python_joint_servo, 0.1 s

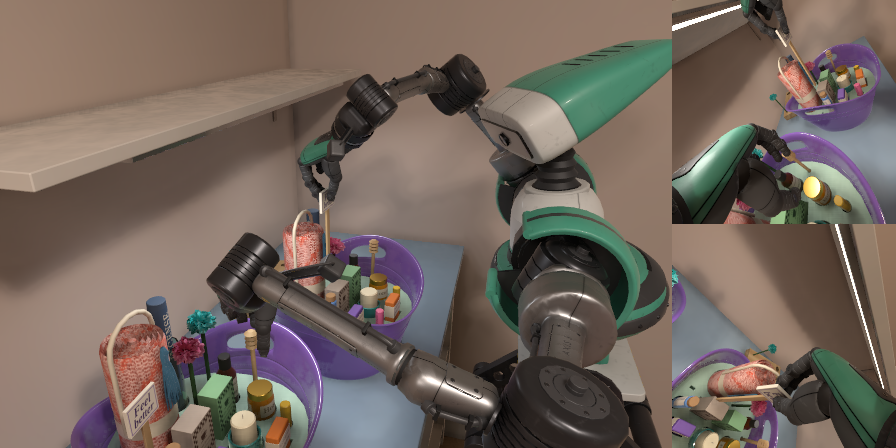R joints 146 -2 -101 81 98 -102 74, 437 63 394, 0 -37 -93, 99 -13 5, 0, tips 15 38 124, 24 53 126, 6 54 125, -10 43 56, -22 41 51. L joints 119 90 -97 104 128 -72 -47, 442 340 269, 9 -16 -98, -50 85 -18, 43, tips 15 -18 124, 24 -76 125, 6 -76 125, -10 -40 66, -21 -39 60. Torso joints 250. Base. Camera 135 889 684, 30 -88 -37, -95 -32 -2
right.servo_j([2.547, -0.037, -1.768, 1.415, 1.703, -1.777, 1.290])
right.gripper.move(0.000)
right.move_thumb(0.015, 0.038, 0.124)
right.move_index(0.024, 0.053, 0.126)
right.move_middle(0.006, 0.054, 0.125)
right.move_ring(-0.010, 0.043, 0.056)
right.move_little(-0.022, 0.041, 0.051)
left.servo_j([2.074, 1.573, -1.686, 1.807, 2.226, -1.249, -0.818])
left.gripper.move(0.043)
left.move_thumb(0.015, -0.018, 0.124)
left.move_index(0.024, -0.076, 0.125)
left.move_middle(0.006, -0.076, 0.125)
left.move_ring(-0.010, -0.040, 0.066)
left.move_little(-0.021, -0.039, 0.060)
torso.move(0.250)
base.move(0.000, 0.000, 0.000)

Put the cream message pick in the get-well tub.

right.servo_j([2.449, -0.118, -1.723, 1.299, 1.604, -1.804, 1.277])
right.move_thumb(0.016, 0.051, 0.120)
right.move_index(0.022, 0.046, 0.123)
right.move_middle(0.006, 0.048, 0.122)
right.move_ring(-0.010, 0.043, 0.055)
right.move_little(-0.021, 0.041, 0.051)
left.servo_j([2.075, 1.573, -1.686, 1.810, 2.226, -1.249, -0.815])
left.move_middle(0.006, -0.075, 0.125)
